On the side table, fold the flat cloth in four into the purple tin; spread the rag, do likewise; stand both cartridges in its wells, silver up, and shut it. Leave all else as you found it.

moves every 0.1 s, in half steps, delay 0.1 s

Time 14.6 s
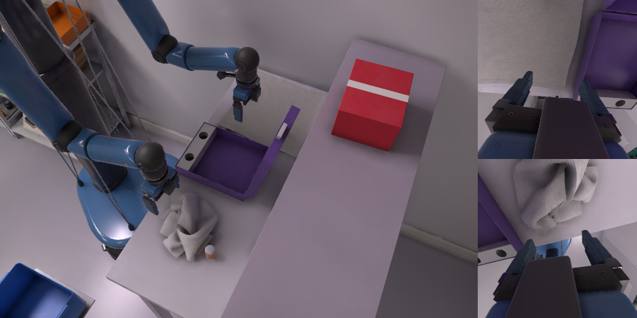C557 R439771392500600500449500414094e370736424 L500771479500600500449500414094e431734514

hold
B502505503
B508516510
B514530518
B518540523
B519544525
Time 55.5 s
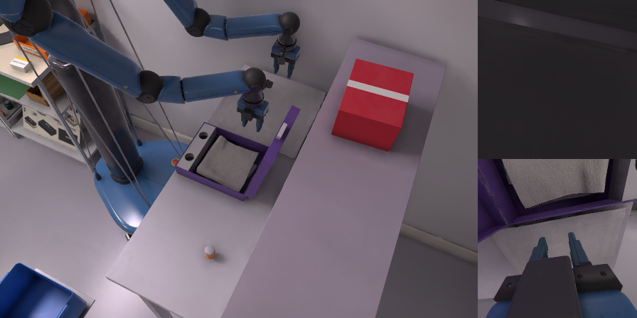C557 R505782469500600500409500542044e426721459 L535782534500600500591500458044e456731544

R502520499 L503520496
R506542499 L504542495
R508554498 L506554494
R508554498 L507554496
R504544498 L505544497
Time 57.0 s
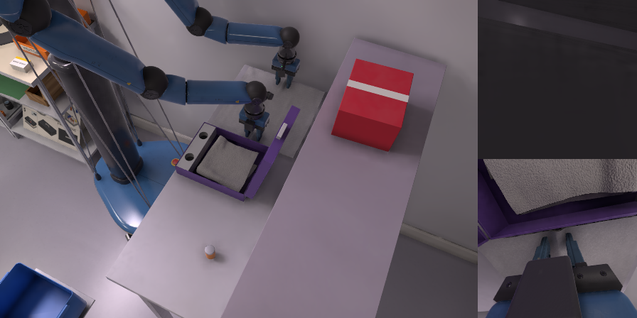C557 R507797469501600500409501542034e430718459 L537796533500600500591500458034e458730544

R500510500501500502490 L500508500500500500490
R500510500500500500490 L500508500501500502490
R498510501500500500490 L500508500501500502490
R497510499500500500490 L500508500498500501493
R497510499501500502490 L498508501498500501494
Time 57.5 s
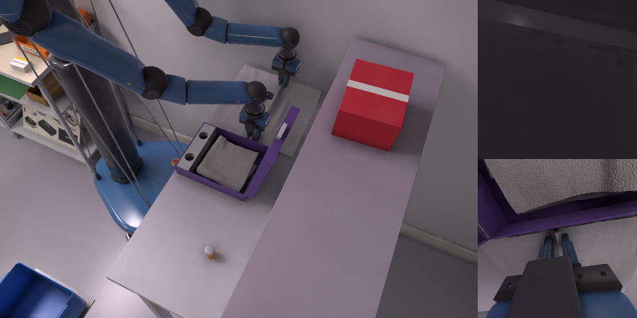C557 R507797469501600500409501542015e430718459 L537796533501600500591500458007e458730544

R497510499499500503493
R497510499498500501494
hold
hold
R503484496498500496500 L504482498498500496490
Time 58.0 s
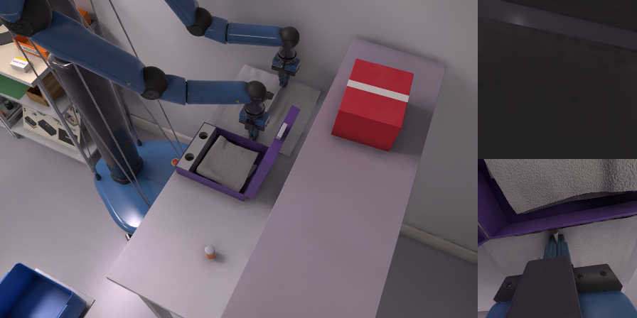C557 R507797469501600500409501542005e430718459 L537796533501600500591499458005e458730544

R508454494494500489490 L510452497496500488500
R516422492492500481500 L517422493492500481500
R519402490491500478500 L519402490489500479500
R526396486488500477500 L527396488488500477500
R536398483488502477500 L536400483490500476500
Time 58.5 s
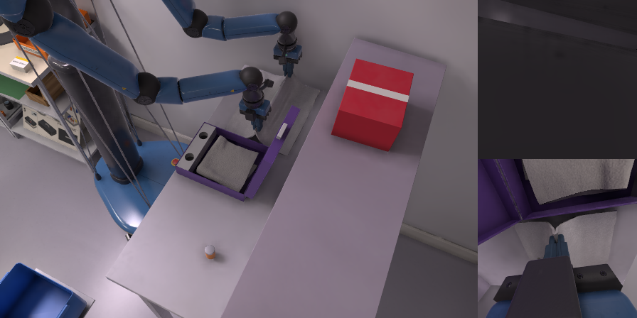C557 R511779467515599494410516541004e423723459 L541778531515599493590484459004e454732545

R550406478489502479500 L550406478491500478500
R551414477489500479500 L550416478491500478500
R512442493489500479500 L513444495489500479500
R465474514491500478500 L466476516489500479500
R428504531492500481500 L428504531492500481500
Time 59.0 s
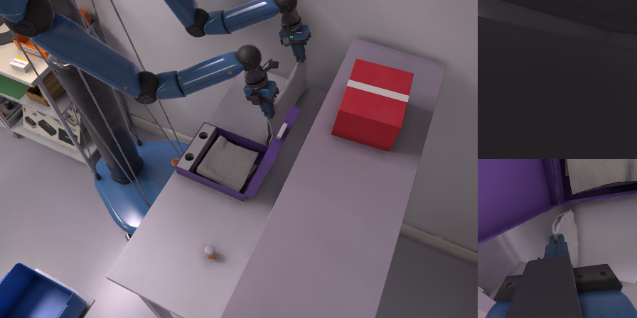C557 R519758463534593484416538539004e424723460 L549758528534593484584462461004e456732545

R412524540492500486500 L412522540494500485500
R412542540 L412540540493500488500
R422554537498500496500 L422554537493500488500
R431562532 L431564532
R435566530501500502500 L436566529498500496500
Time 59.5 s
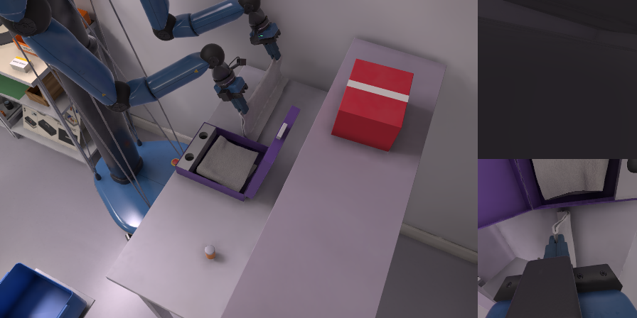C557 R497768473543588481420547537004e400735461 L526768538546586479578449464004e427741550

R440566527502500504500 L440566527502500504500
R445566525502500504500 L444564527505500509500
R452562521503500505500 L453562523507500512500
R462558518 L464558517506500511500
R474550511501500502500 L474552511504500507500
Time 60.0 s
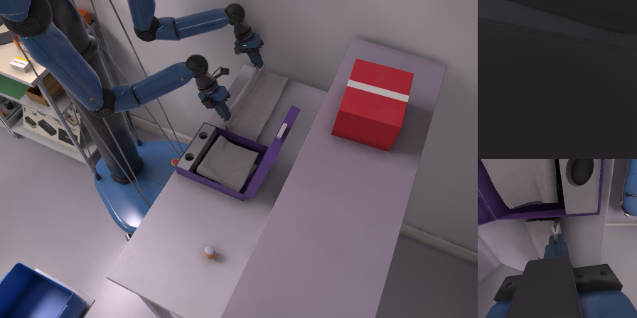C557 R482785480539590482418543538004e387739459 L512785545540590481581456462004e410741549

R483542507 L484540508
R493522504 L491522505
R496506502 L496506502
L498500501
hold
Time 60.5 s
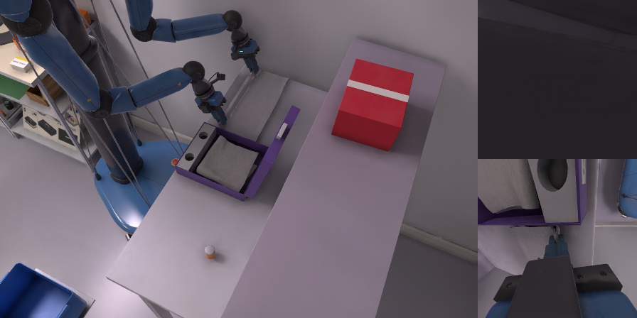C557 R479792482539590482418543538004e384740458 L509792546539591482582457462004e407741549

R500500500500500500540 L500500500500500500540
L500500500500500500540
L500500500500500500540
L500500500500500500540
L500500500500500500540
L500498500500500500527
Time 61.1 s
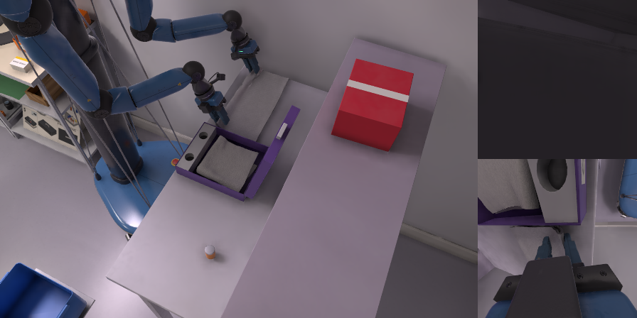C557 R479792482539591482418542538035e384740458 L509792546539591482582457462021e406741549

hold
hold
R500496500 L500496500
R493474504 L493474504
R484448504500498500500 L484450504502502499500
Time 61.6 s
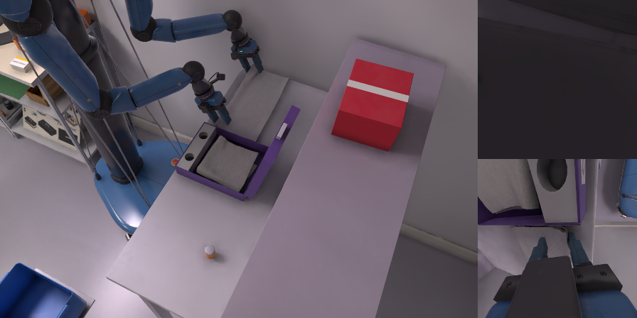C557 R479792482539590482418543538044e383740458 L509792546539591482582457462048e407741549

R477432492497490504500 L480440492506514499500
R473426471492480506500 L482444478512530496500
R476436442488464511500 L490468460518546495500
R480452415483452516500 L500494445523558492500
R486460401482446517500 L506508438525562491500
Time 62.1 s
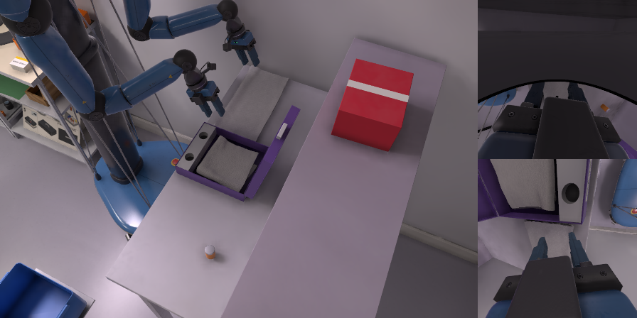C557 R473775476537591484411540522044e379741456 L505779542537591482571460442048e404741549

R486464397481446515500 L506510438526562493500
R486470397482448512500 L504508439524562494500
R487476394482450509500 L504506439523562492500
R490486392482452505500 L502506440523564492500
R495494392483456502500 L505506441525562491500
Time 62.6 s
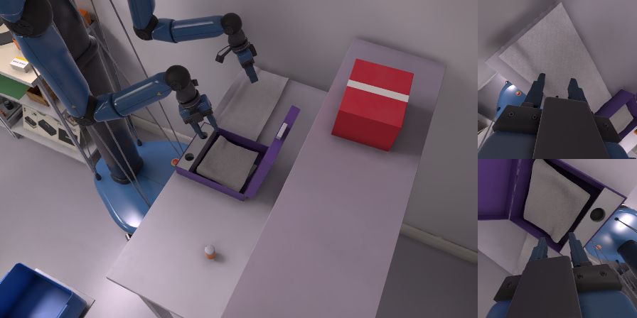C557 R469766448534593486409529471044e375741452 L506781525533593483521475405048e409741551

R495500389484458500500 L505508441525562491500
R497502388485460497500 L505508441523560492500
R496504391485460497500 L504506452518548495500
R497504393485460497500 L503502467513536495500
R497502393485460497500 L500502482507520496500
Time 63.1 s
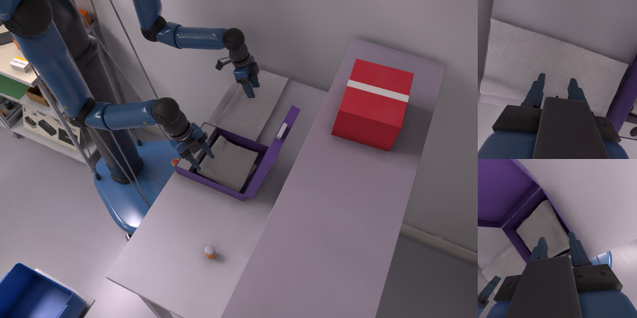C557 R468766419540591488429522433044e374741450 L507783510531594486466497406048e416741549

R497502393485460497500
R496502391485460497500
R495502392485460497500
R496502394485460497500
R496504394486460499500
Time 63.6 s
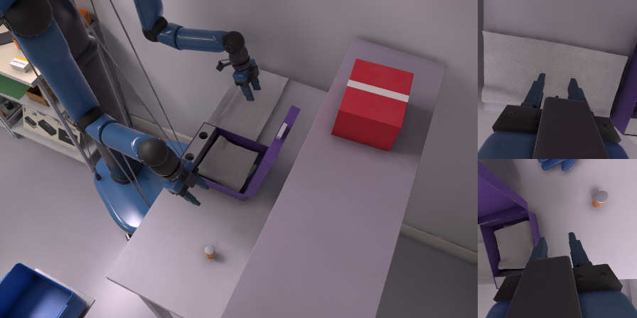C557 R467767389546588493460514409044e382740442 L507784508532594486458501409048e417741549

R496504394486460499500
R496502398485462497500
R497500418487470498500
R496500441490478498500
R497498470495488498500
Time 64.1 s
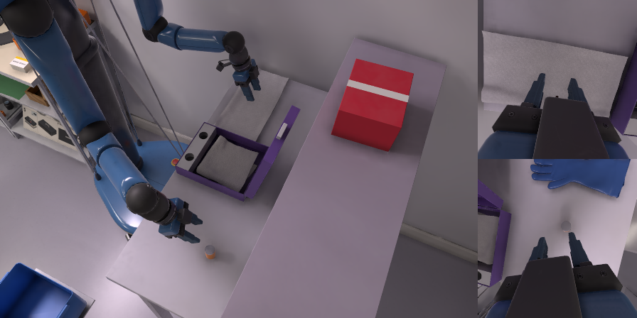C557 R466768362550587500495503400044e390735425 L507784508532594486458501409048e417741549

R500498491
hold
hold
hold
L500516500
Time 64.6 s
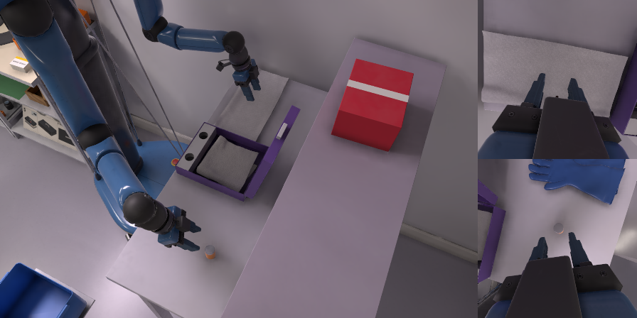C557 R466768358551586500500500400044e391733422 L507784508532594486458500409048e417741549

L500534500
L501544502500498500500
L501544502
L499536503
L498524501
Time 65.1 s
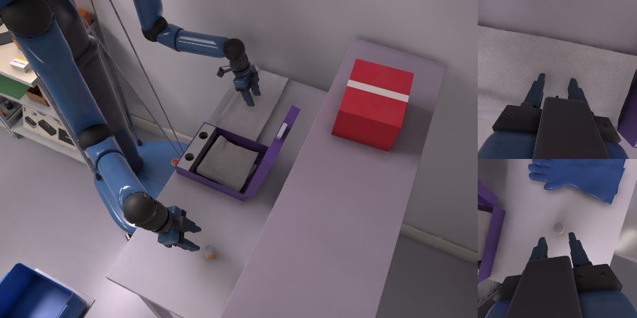C557 R466768358550586500500500400044e391733422 L508792508532594486459500409048e417741549

L498512501
hold
R500500500
hold
L498506501501500502490
L498506501501500502490
L500504500501500502490
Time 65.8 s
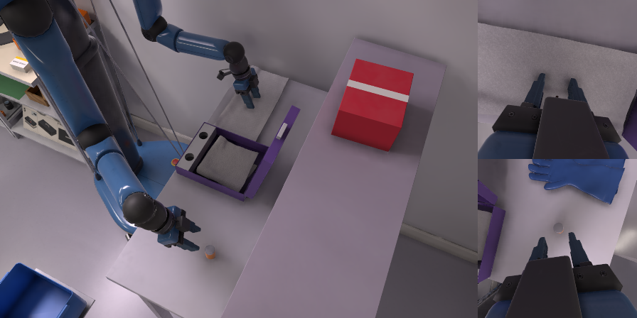C557 R465768358551586500500500400044e391733422 L508795508532594486459500409048e416741549

hold
L500504500500500500490
L498504501500500500490
L498504501500500500490
L500504500500500500490
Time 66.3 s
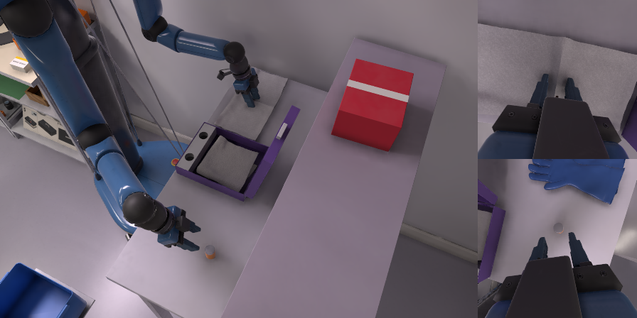C557 R465768358551586500500500400044e391733422 L508795508532594486459500409028e416741549

L500504500501500502490
L498504501501500502491
L498504501500500500491
L500504500500500500495
L500504500500500500495
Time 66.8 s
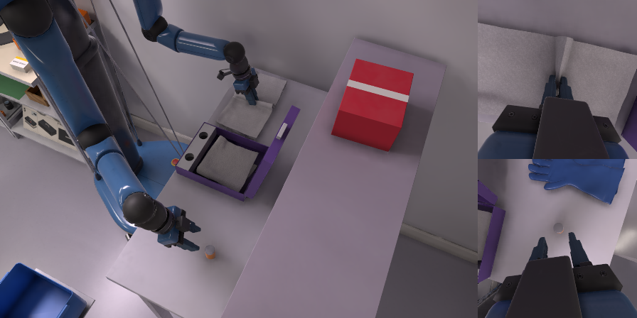C557 R466768358551586500500500400044e391733422 L508795508532594486459500409010e416741549

hold
hold
L500478500
L502448499499500498500
L505418497
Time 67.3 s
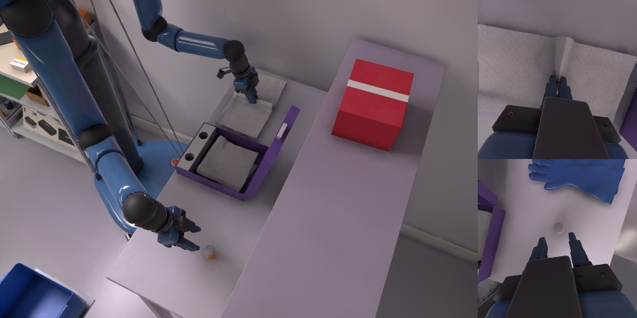C557 R466768358550586500500500400044e391733422 L508791508532594486459500409008e416741549

L505402493498500496500
L509396484
L515398474499502498500
L522406461
L521418446
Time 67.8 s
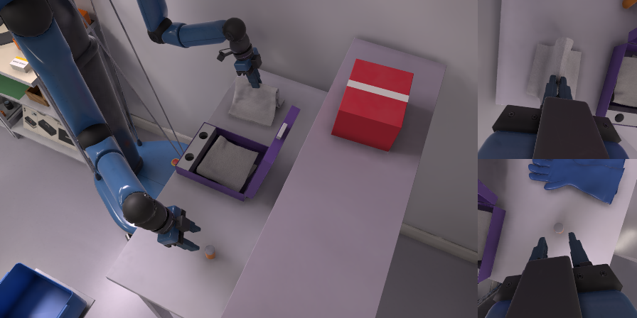C557 R465768358551586500500500400044e391733422 L510765503534593485459500409008e422741546

L502452427500502500500
L479486409
L464510406
L457518407
L456524408
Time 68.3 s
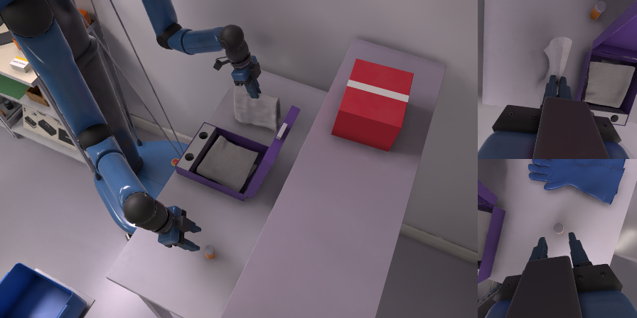C557 R466768358550586500500500400044e391733422 L507758481534593485458501409008e432739537

L457524407
L458524409
L458524412
L459522415
L460522417
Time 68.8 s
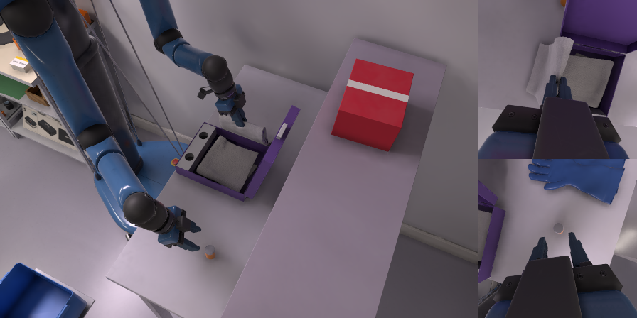C557 R466768358550586500500500400044e391733422 L495765456534593485458501409008e431737528

L460524417
L460524417
L463526422
L466528427
L467532434
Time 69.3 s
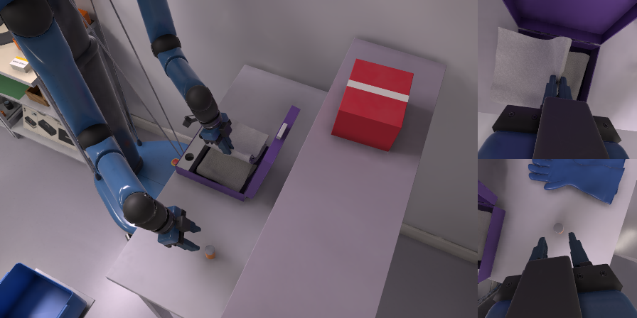C557 R466768358550586500500500400044e391733422 L485772434534593485458501409008e432733515

L471536441
L479542457
L485546472
L492546484
L495540491
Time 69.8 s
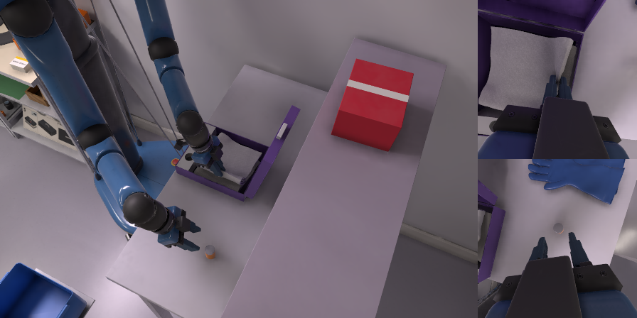C557 R466768358550586500500500400044e391733422 L479784421534593485458501409008e431728506

L498524496
hold
hold
L499502503500500500526
hold
hold
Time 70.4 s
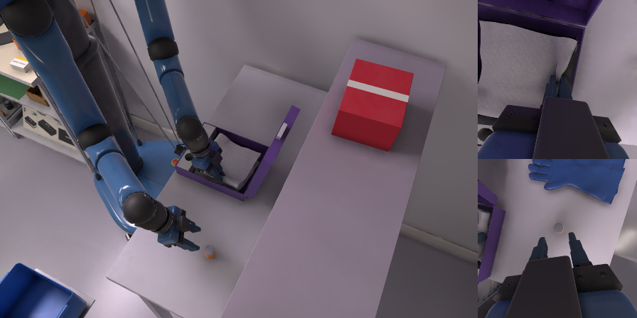C557 R466768358550586500500500400044e391733422 L479788420535592484458500409008e431728505

hold
hold
L501500502
L501496502
L498472501
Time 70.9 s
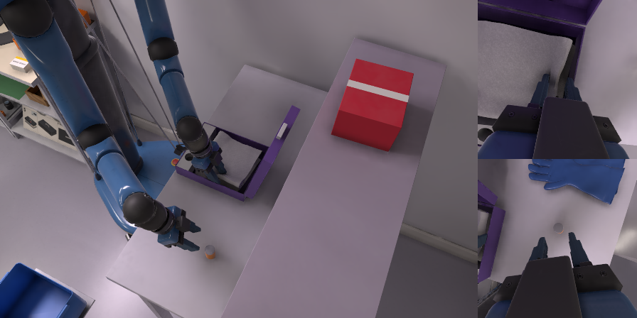C557 R466768358550586500500500400044e391733422 L479788420535593484458500409034e431728505

L496444505
L500424518499504498500
L512420535496510497500
L531444558494518494500
L549472580492524489500
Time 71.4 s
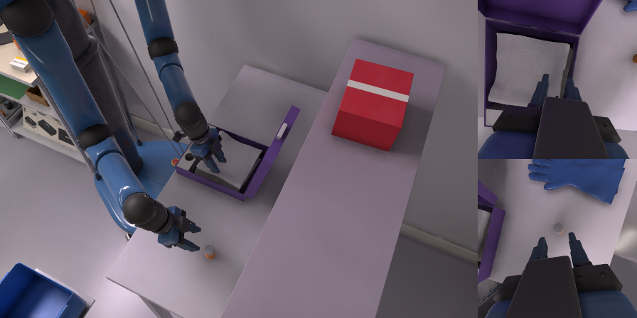C557 R466768358550586500500500400044e391733422 L479773424535592482455499411034e431730509

L559486589491528487500
L559490591491528487500
L559492591491528487500
L562492587489530488500
L572492575489530488500
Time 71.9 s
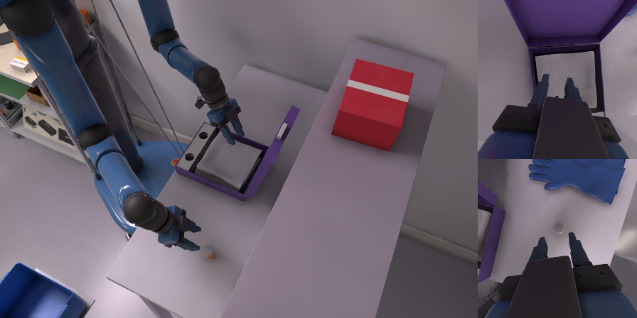C557 R466768358550586500500500400044e391733422 L494768448538586465433498425034e428739532

L582496561486532487500
L595500533484534486500
L603502506484532486500
L605504480484528488500
L602506462484524491500
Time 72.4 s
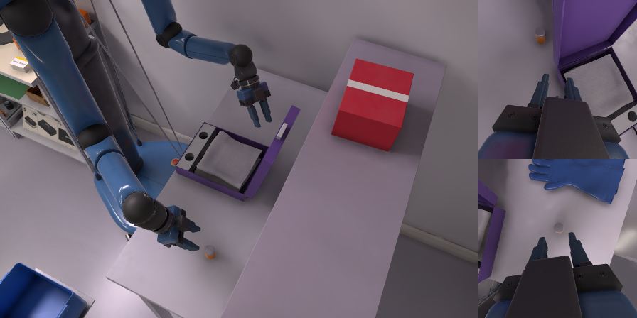C557 R465768358551586500500500400044e391733422 L518767460533575442414499450034e433739538

L598506450485524492500
L592506447486522491500
L574504456489518492500
L554502469491514496500
L527500483
